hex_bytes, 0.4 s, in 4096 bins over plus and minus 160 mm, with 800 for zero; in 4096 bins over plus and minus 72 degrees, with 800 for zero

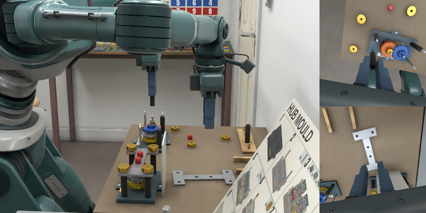R 111 334 1009, 0 100 0, 2 0 -100, 20. L -24 344 1330, 1 100 0, -8 0 -100, 13. Base. Camera 485, 0 28 96, 100 1 0

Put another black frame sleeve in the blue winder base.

800800800800800800D1D71681C87D800800800FED800800800
